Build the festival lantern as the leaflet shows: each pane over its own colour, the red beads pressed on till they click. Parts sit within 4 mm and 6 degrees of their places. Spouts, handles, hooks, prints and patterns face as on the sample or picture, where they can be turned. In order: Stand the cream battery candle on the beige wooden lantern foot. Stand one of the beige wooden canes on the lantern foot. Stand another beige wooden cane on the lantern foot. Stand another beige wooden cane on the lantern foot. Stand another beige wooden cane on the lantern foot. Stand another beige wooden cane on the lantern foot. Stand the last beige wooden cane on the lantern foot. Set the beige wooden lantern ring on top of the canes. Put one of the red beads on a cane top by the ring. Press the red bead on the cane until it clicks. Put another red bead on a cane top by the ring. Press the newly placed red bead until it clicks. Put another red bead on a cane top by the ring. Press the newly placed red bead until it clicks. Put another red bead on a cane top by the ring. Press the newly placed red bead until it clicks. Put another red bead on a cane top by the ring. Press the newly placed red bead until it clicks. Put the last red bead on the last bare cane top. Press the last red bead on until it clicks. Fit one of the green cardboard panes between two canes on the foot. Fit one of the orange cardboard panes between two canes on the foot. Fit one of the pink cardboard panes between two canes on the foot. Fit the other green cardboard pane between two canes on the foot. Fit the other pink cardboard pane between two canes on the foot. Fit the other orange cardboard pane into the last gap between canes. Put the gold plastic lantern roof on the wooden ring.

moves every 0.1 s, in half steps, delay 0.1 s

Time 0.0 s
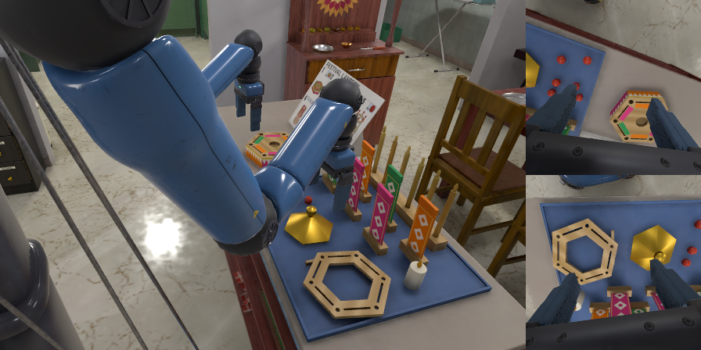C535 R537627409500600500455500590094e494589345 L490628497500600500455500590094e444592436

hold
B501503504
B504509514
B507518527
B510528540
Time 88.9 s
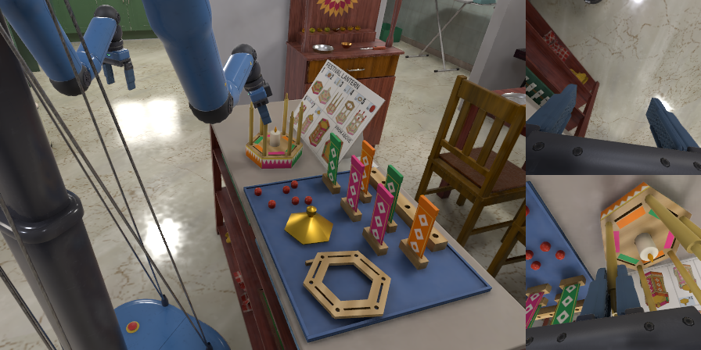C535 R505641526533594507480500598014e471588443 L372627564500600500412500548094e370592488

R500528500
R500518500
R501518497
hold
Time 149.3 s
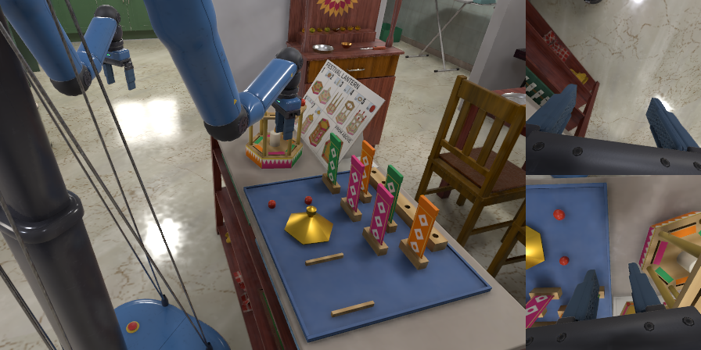C535 R519641498500600500456500590041e480592431 L372627564500600500412500548094e370592488

R547564432
R546566435
R547566437
R545568437
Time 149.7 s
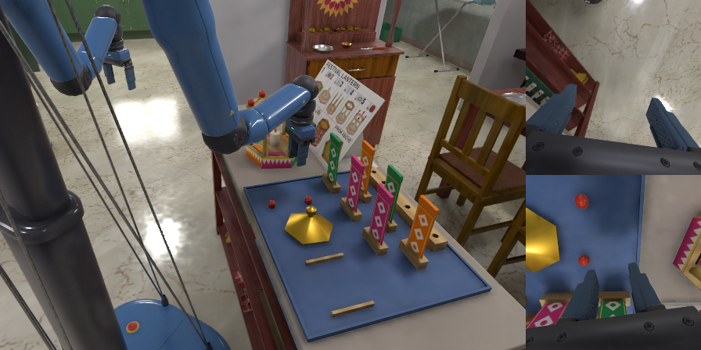C535 R530655483500600500456500590041e480595422 L372627564500600500412500548094e370592488

R542566442
R537560450500498500500
R522548470
R509534489
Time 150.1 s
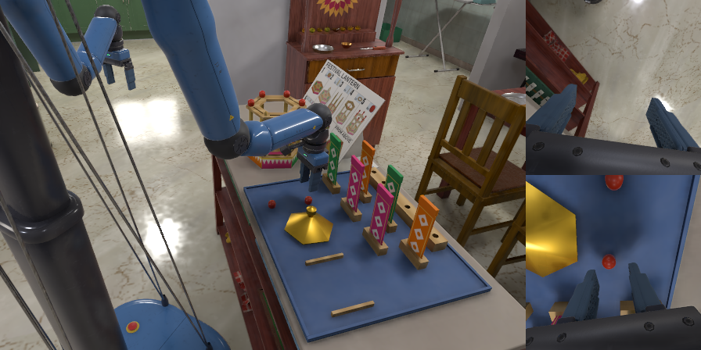C535 R539669472499600500455500590041e482596418 L372627564500600500412500548094e370592488

R501516497
hold
R500498500
hold
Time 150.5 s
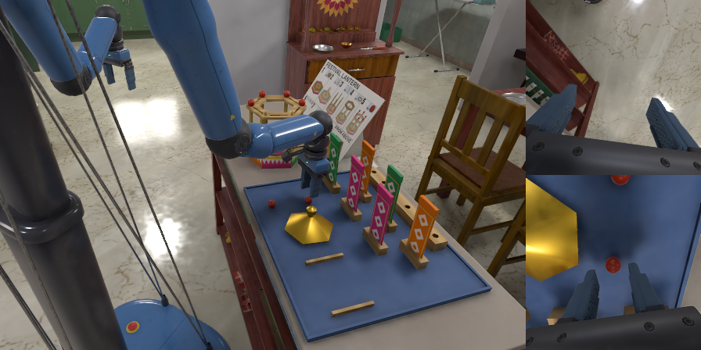C535 R539672471500600500455500590041e482595418 L372628564500600500412500548094e370592488

R500502500
R500510500
R500520500
R500532500
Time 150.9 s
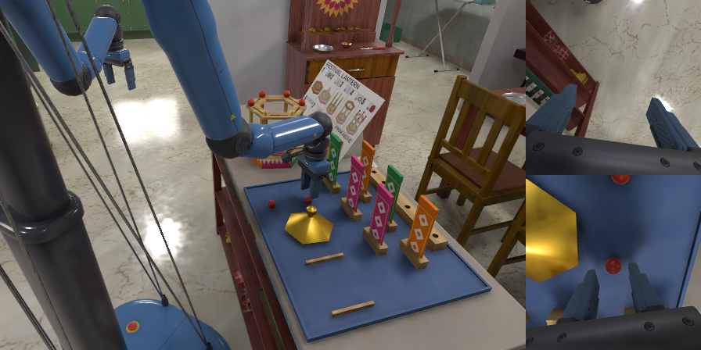C535 R539674471500600500455500590041e483595418 L372627564500600500412500548094e370592488

R500540500
R500536500
R499526498
R499512498
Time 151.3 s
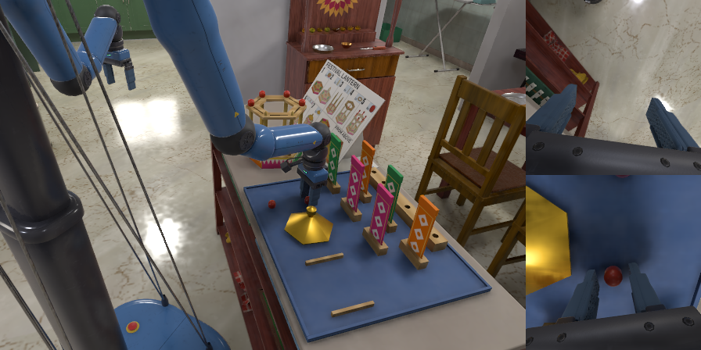C535 R539682471500600500455500590041e485594420 L372627564500600500412500548094e370592488

hold
hold
R498500501500500500476
hold
hold
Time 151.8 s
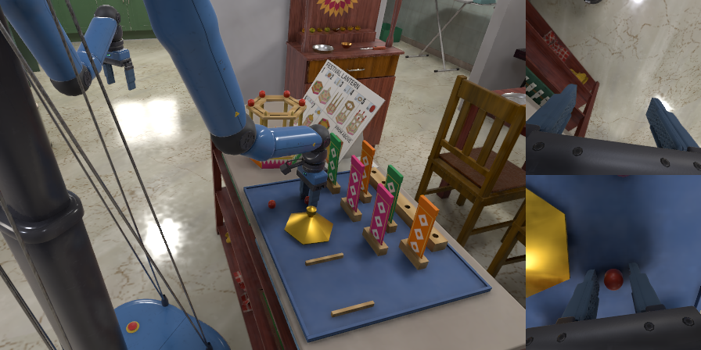C535 R539683471500600500455500590041e485594420 L372627564500600500412500548094e370592488

hold
hold
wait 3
R500484500
R501466504
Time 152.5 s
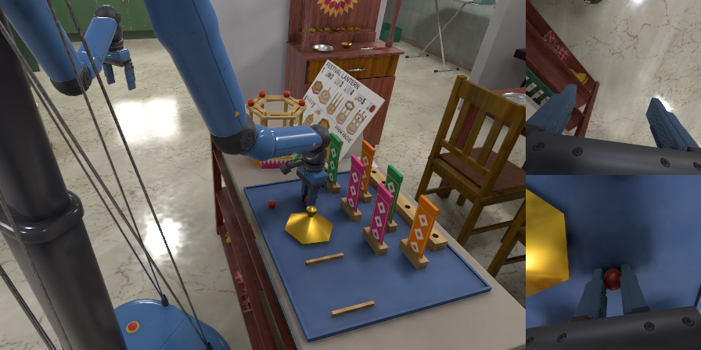C535 R539683471500600500455500590022e485594420 L372627564500600500412500548094e370592488

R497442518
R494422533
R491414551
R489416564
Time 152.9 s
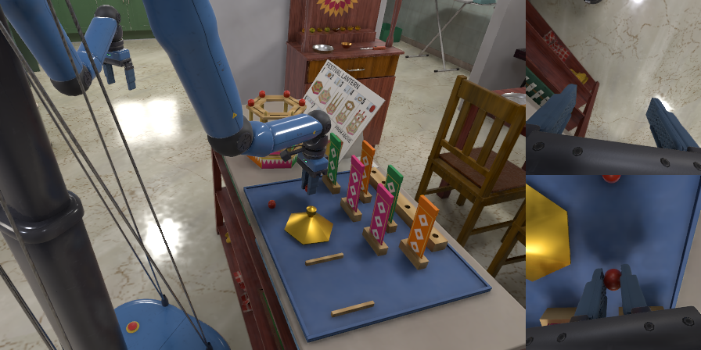C535 R539671475500600500455500590022e483595420 L372627564500600500412500548094e370592488

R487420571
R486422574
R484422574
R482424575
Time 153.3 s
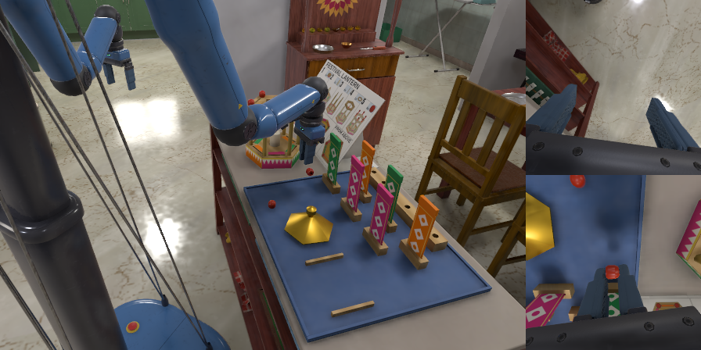C535 R536653490500600500455500589017e486592428 L372627564500600500412500548094e370592488

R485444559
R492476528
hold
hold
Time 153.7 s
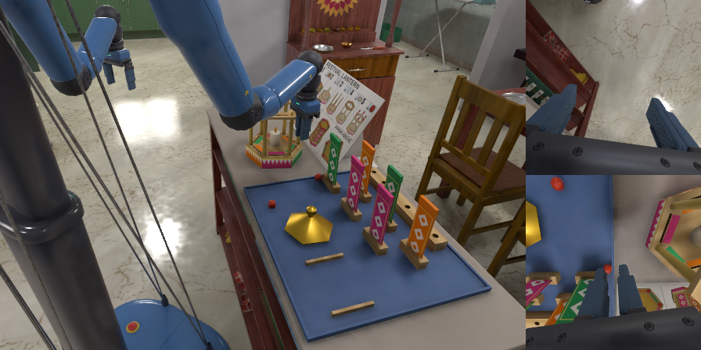C535 R533641502500600500455500590017e488588436 L372628564500600500412500548094e370592488

R499500498
R500506500e500508500 L500506500e500508500
R500522500e500522500 L500522500e500524500
R500538500e500536500 L500538500e500536500
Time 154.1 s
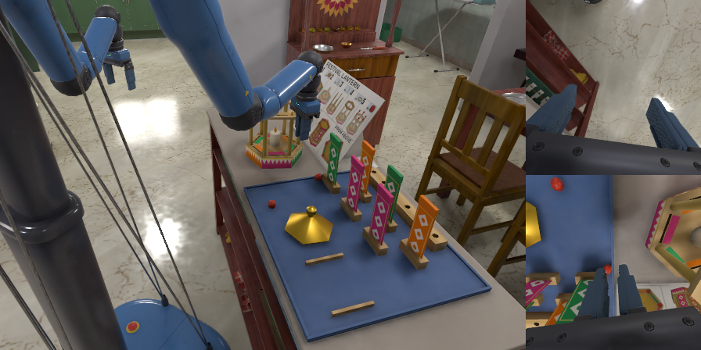C535 R533642502500600500455500590017e488588436 L372628564500600500412500548094e370593488

R500546500e500542500 L500548500e499542498
R500548500e500542500 L500548500e499542498
R500540500e500540500 L500540500e500540500
R500526500e500536500 L499524498e501536502
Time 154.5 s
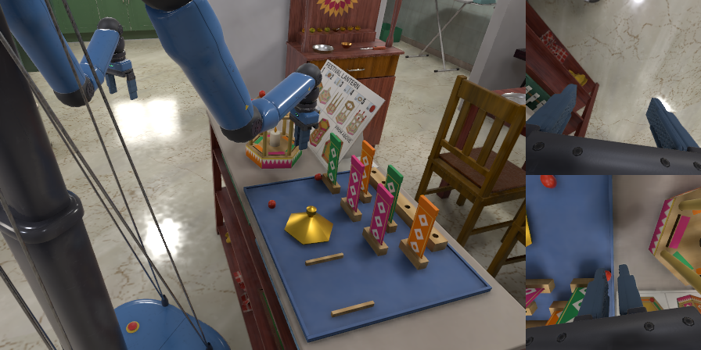C535 R533652502500600500455500590017e488597436 L372638564500600500412500548094e370601487

L499508498
hold
hold
hold
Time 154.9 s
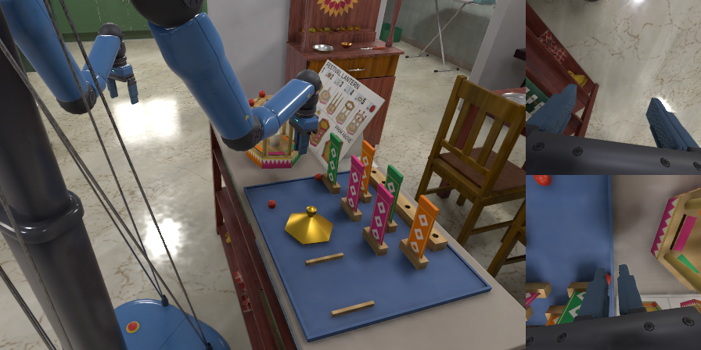C535 R533655502500600500455500590017e488602436 L372641564500600500412500548094e370606488

R499500498
hold
R502504499503504495500
R503508501505508490514
R504512501510512484500
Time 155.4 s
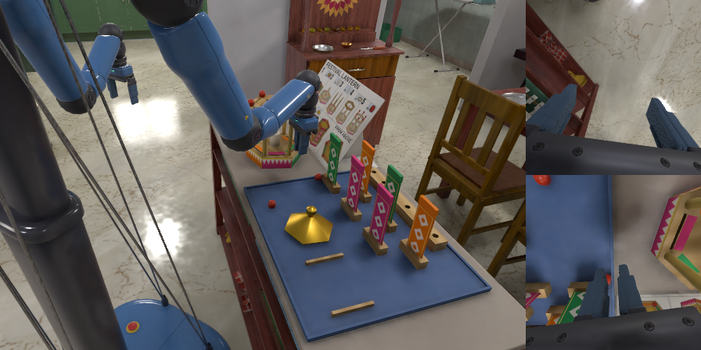C535 R533655502501600501456500590017e487602436 L372641564500600500412500548094e370606488

R507514502512516477500
R506518500512518473500
R509520501514520472500
R511520501514520472500
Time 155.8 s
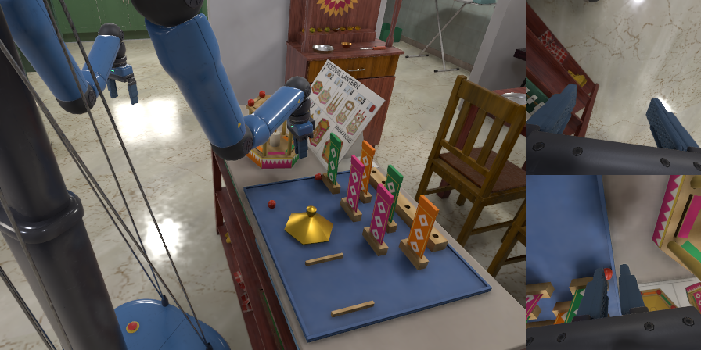C535 R534659502517598507467499594027e482606430 L372641564500600500412500548094e370606488

R511518501514520470500
R511518501511520469500
R511518501511518469500
R510518499512518471500
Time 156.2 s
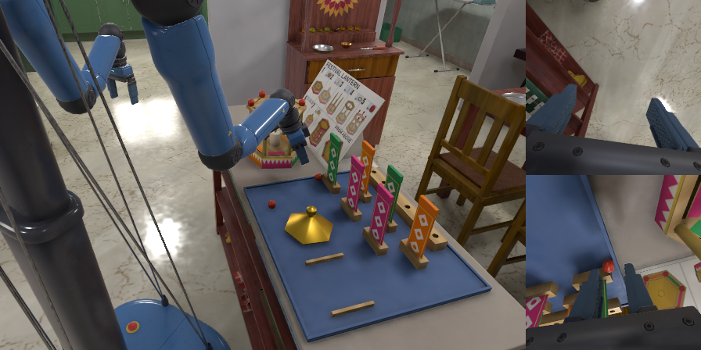C535 R537663503540591512481495598031e476609425 L372641564500600500412500548094e370606488

R512518498510518472500
R514518498507520470500
R514516498509520468500
R515516500509518468500
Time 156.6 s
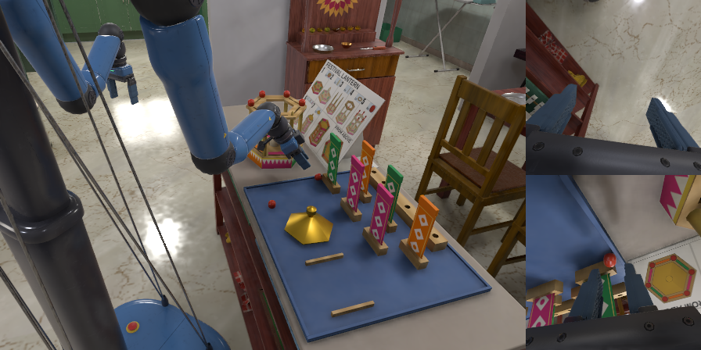C535 R539667502558580512492491599031e473609423 L372641564500600500412500548094e370606488

R516518497505518471500
R518518496504516473500
R518520498505514475500
R518522498503508484500
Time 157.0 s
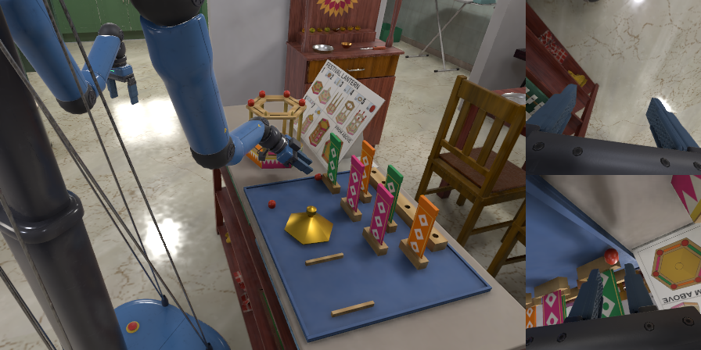C535 R543671502578562505504486599031e472608428 L372641564500600500412500548094e370606488

R517518501500504494500
R510510499
hold
R499500498
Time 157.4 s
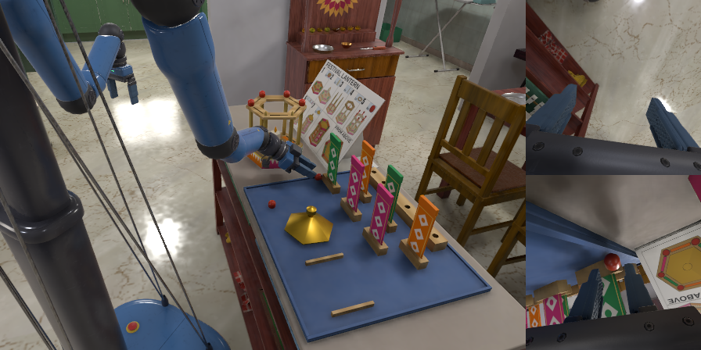C535 R546675502583556502508485599031e474606433 L372641564500600500412500548094e370606488

hold
R503502501
R511506501
R517510501
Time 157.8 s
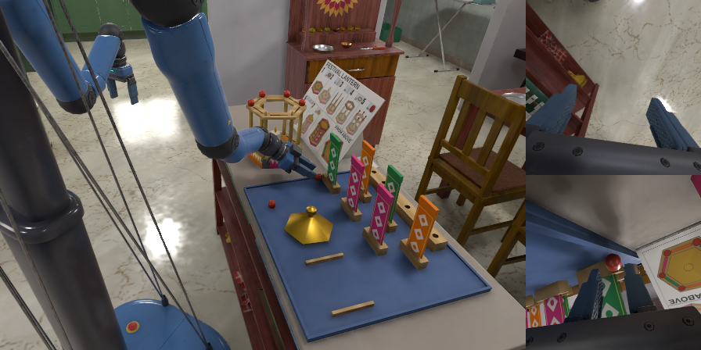C535 R547675502583556502508485599031e475606434 L372641564500600500412500548094e370606488

R519514500
R519514500
R517512501
R513510500
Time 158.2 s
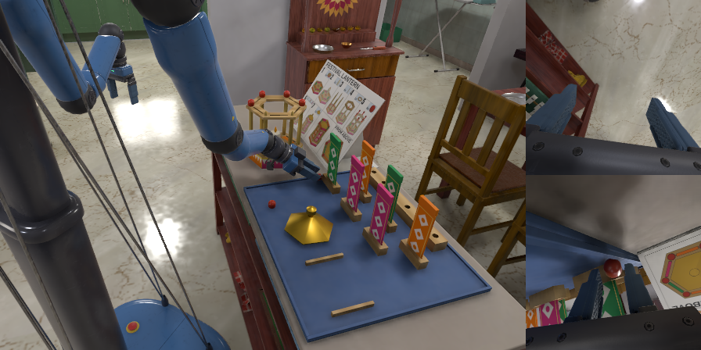C535 R551678502583556502508485599031e477604437 L372641564500600500412500548094e370606488

hold
hold
R499500498502500499486
hold
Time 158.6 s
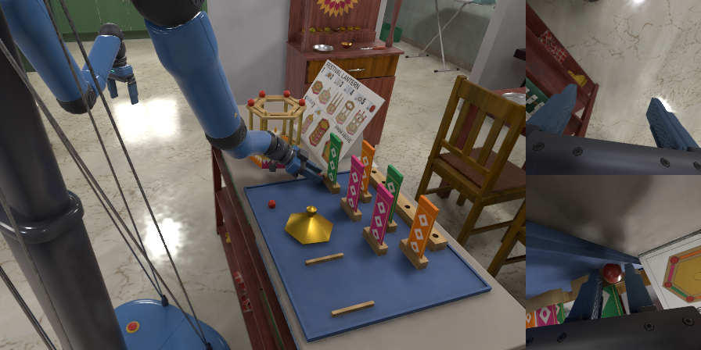C535 R552679502583556502508485599031e479603439 L372641564500600500412500548094e370606488

hold
hold
hold
hold
R491490497499498504500
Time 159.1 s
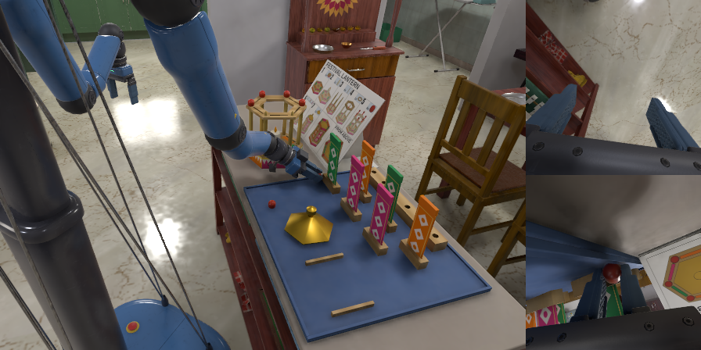C535 R552679502583556502508484598022e478603438 L372641564500600500412500548094e370606488

R483482493499498509500
R477482488499498515500
R477488486499498521500
R474494483498498528500
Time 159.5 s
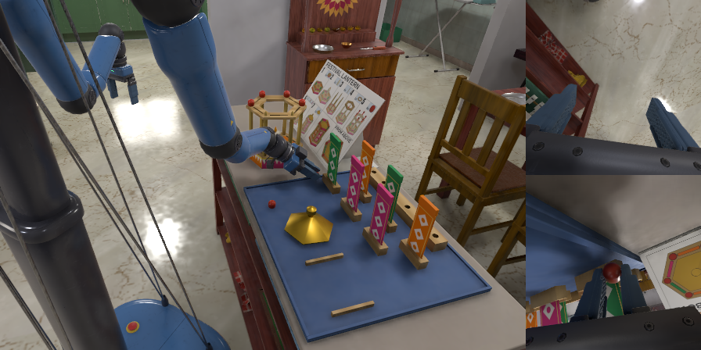C535 R549677501579562503508486599022e476606432 L372641564500600500412500548094e370606488

R471498482498496534500
R469500483499496536500
R469502483500494538500
R469502483498494539500
